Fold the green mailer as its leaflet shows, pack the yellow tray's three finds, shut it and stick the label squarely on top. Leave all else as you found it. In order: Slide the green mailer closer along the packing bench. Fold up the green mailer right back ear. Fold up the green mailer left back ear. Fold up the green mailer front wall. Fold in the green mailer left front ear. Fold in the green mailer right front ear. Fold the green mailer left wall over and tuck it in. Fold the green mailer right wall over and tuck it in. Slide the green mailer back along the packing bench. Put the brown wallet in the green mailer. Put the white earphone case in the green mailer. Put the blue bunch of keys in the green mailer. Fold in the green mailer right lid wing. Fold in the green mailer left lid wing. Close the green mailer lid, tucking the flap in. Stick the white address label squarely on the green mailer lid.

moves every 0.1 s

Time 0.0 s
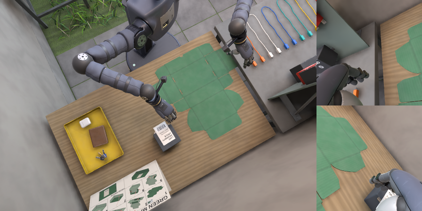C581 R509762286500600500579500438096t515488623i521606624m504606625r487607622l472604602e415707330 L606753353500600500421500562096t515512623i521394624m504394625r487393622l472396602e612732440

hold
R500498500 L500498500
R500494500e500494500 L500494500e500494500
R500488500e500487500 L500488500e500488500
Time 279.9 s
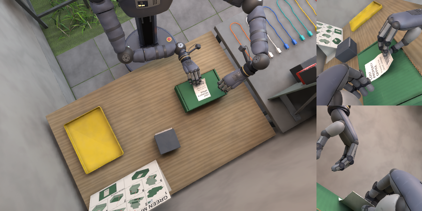C581 R555766325535550421519413454000t514542623i520552624m503552625r488549620l473550610e453756361 L588758322496600498586505550034t515478624i521429625m504429625r488428621l473427609e614718410

R500506500
R500502500 L499500499500501499500
hold
hold
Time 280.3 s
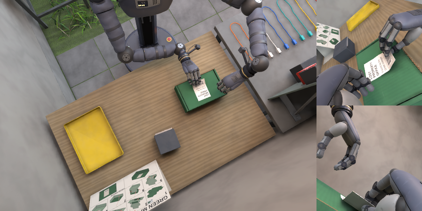C581 R555768326535550421520413454000t514542623i520552624m503552625r488549620l473550610e453757362 L588759321497600498588503548034t515478624i521429625m504429625r488428621l473427609e613718408

hold
L484501493
R501500499500499500500e498503503 L468503487
R501500499500498500500e496506504 L456506482501500499500
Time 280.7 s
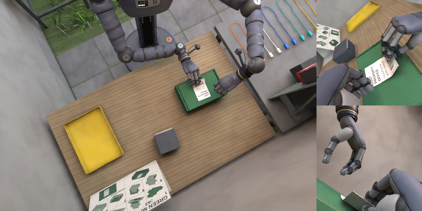C581 R555768326535550421520413454000t514542623i520552624m503552625r488549621l473550610e453757362 L581759318497600498588503548034t515478624i521429625m504429625r488428621l473427609e611719405

R500500499500498500500e496506504 L453508482e488504477
L456511483e487505479
R500500500 L465514486e488506483
L479516492
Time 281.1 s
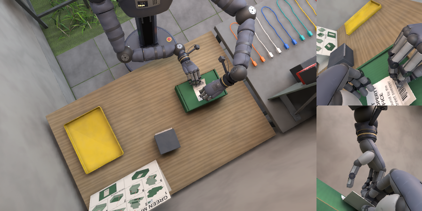C581 R555768326537550421521413455000t514542623i520552624m503552625r488549621l473550610e452759363 L565763312498600499588502548034t515478624i521429625m504429625r488428621l473427609e606721396

L493516498
L499514500
L500513500
L500511500
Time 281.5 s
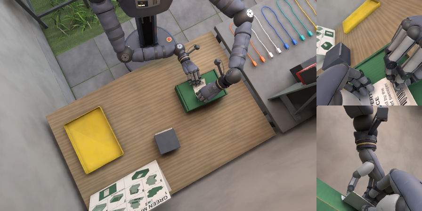C581 R555768326537550421521413455000t514542624i520552624m503552625r488549621l473550610e452759363 L561769310498600499587502548035t516478624i521429625m504429625r488428621l473427609e605724396

L501512501
L501513501
Lt499499501
Lt499498500i500501500
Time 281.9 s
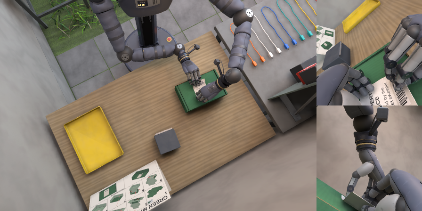C581 R555768326537550421521413455000t514542624i520552624m503552625r488549620l473550610e452759363 L562770310499600499587502549034t516478624i521429625m504429625r488428621l473427609e605724396

Lt500493500i500504500m500502500
Rt500516493i501490496 Lt500488498i500506499m500503499
Lt500489498
Rt500512495i500492497m501494497 Lt499501501i500497501m500498501
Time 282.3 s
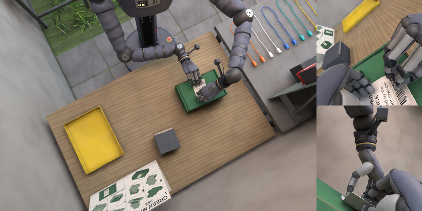C581 R555768326537550421521413455000t514542624i522552625m503552625r488549620l473550610e452759363 L562770311499600499587501549027t516474623i521434624m504432624r488428621l473427609e605724396

R501499497501500500500t500504499i499497499m500498499 Lt499504501i500494501m500497501
R501499495t500499500i498501500m500501500r500501500l500501500 Lt500507502i500493501
R501499495t500498500i499502500m500502500r500502500l500502500 Lt500506502i500495501m500497501
R501499496t500501500i499500500m500501500r500501500l500501500 Lt500506502i500497501
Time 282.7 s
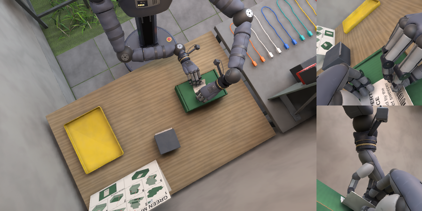C581 R555767325537550422521413454000t515539624i520553625m504553625r488550620l473551610e452758363 L561770310498600499587502548031t514475623i521428625m504429625r488428621l473427609e604724395

R501498496t499500500i499501500m500501500r500502500l500501500 Lt501507502
R501498497t499498499i499504500m500504500r500504500l500504500
R501498498t499491499i500510500m500511500r499513500l500513500 Lt501508502
R501498498t499489499i501509500r500512501l500515500 L502512501
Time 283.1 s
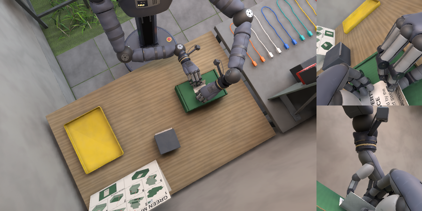C581 R555766324537550422521413454008t515534624i519558625m504558625r488556621l473557610e452758363 L561770310498600498587502548033t515475624i521427626m504428625r488428621l473427609e604724395

Rt499490500r500509501l500509500 Lt500508502i500501500
Ri501503501l500505500 Lt500508502i500502500
R500502500 Lt500509501i500502499m500501499
R500502502
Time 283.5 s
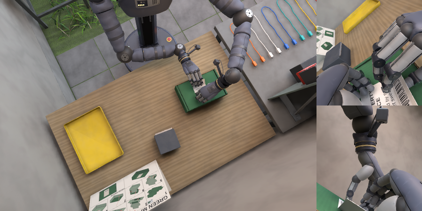C581 R555766324537550422521413454024t515525624i521565626m503564625r488565622l473567610e452758363 L561769310499600499587502548033t515476625i521429626m504428625r488428621l473427609e604724395

R499502504 Lt501509501m500501500
R498501506t499502500
R496500509t499503500 Lt500509501
R495498513i500501500m501502501r500502500l500501500 Lt499510501
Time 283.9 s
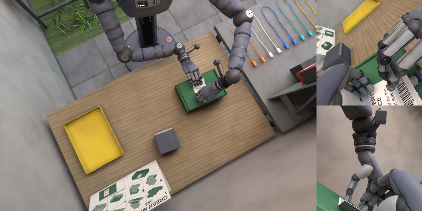C581 R554766326537550422521413454025t516525625i521565626m503564625r488565622l473568610e451759363 L561769310498600499587502548033t518477625i521429625m504429625r488428621l473427609e604724395

R494496515t498502499
R495495515t498503499r500501500 Lt494509501
R496495512t497504499 Lt492508501
Rt497505499 Lt490507501
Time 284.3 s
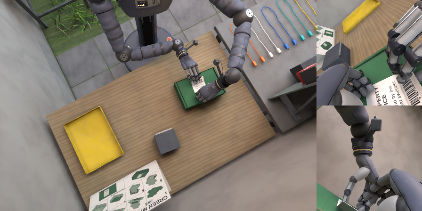C581 R552764332537550421520413455025t515526624i521566626m504566626r487567622l473568610e450760364 L561769310499600499587502549036t520480625i521429625m504429625r488428621l473427609e604724395

Rt500502500 Lt490505500
Lt491504500
Rt501500500 Lt491502500
hold
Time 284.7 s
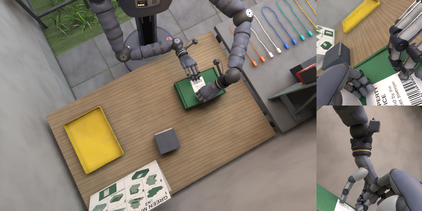C581 R552764332537550422521413454023t514528624i521566626m504566626r487567622l473568610e449761364 L561769311499600499587501549038t516482625i521429625m504429625r488428621l473427609e604724395

Lt492500500
Lt493499500
R503502497 Lt495498499
R503502496 Lt496497499
Lt497496499
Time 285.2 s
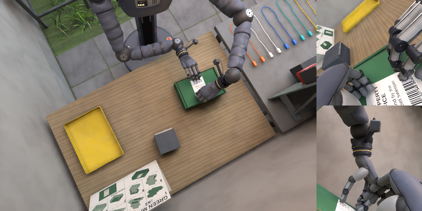C581 R552764332537550422521413454023t515528624i521566626m504566626r487567622l473568610e450761364 L561769311499600499587501549039t513483624i521429625m504429625r488428621l473427609e604724395

R501502497 Lt497495500
Lt498494500
Lt498493500
R496500500501500501500t500498500i500502500m500501500r500501500l500502500 L502511499
R478492506505499503500e479499492 L501506499t499492500
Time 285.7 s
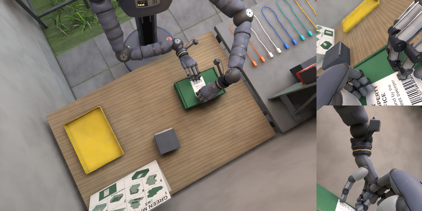C581 R552764332537550422521414454024t515527624i521566626m504566626r487567622l473569610e449761364 L562769311499600499587501549037t513481625i521429625m504429625r488428621l473427609e605724395

R459484512508498504500e462499488 L500501500
R448479513510497504500e454499489 L499494501t499493499
R446479511510497505500t500496500i500504500m500505500r500504500l500504500e452496490 L496490506
R446480501510495506500e448489487 L491490521499502501500t502501500
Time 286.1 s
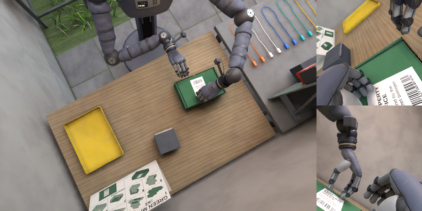C581 R535758337536561430527421445026t515526624i521568626m504567626r487568622l473570610e431760360 L561768311498600500587502548030t512474624i521429625m504429625r488428621l473427609e606723396

R446481490510494507500e441480485 L488497531499503500500t502504500
R446481482511493507500e436471485 L492508524500502500500t502504500
R447482479511492506500e433463488 L496515510
R447484477510492506500e431457494 L498517502
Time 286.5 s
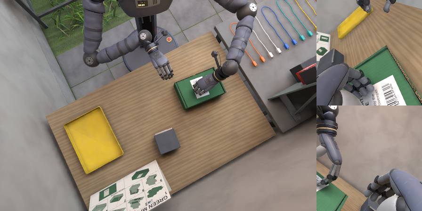C581 R509750331536576445542435437034t514522624i521571626m504572626r487571622l473574610e405748354 L558769321498600499589502546033t515477624i521429625m504429625r488428621l473427609e609723403

R452484479509493506500 L499512500
R472490488506495504500 L500511501
R492498495 L501509500
L501499500
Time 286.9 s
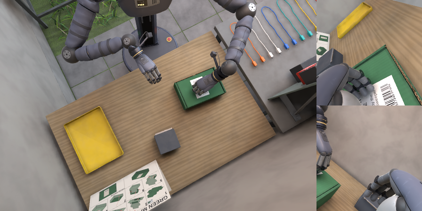C581 R496745327535582455550443435034t514522624i521572626m504572626r487571622l473574610e388736354 L557770321499600499589502546035t514479624i521429625m504429625r488428621l473427609e609723403

R502501498 L500489503t502498501m500499500
L493487517
L488494529t501500500
L491506523
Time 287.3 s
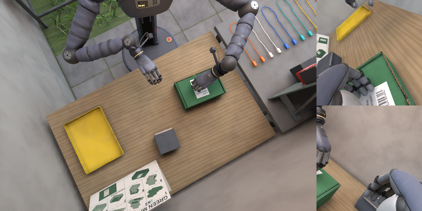C581 R496745326535582455550443435034t514522624i521572626m504572626r487571622l473574610e388736354 L555767327498600499589502546033t516477625i521429625m504428625r488428621l473427609e611722407

L497514509t499501500
L499516501
L500513499
L500512501
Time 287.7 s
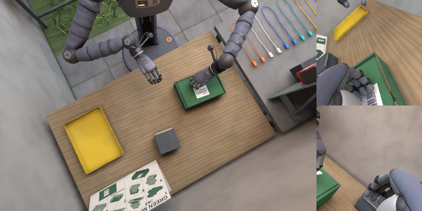C581 R496745326535582455550443435034t514522624i521572626m504572626r487571622l473574610e388736354 L554770329498600499589502546035t516479624i521429625m504428625r488428621l473427609e612723409

L500506501t499499500
L501486500
L505465501499498502500
L517454510497492503500
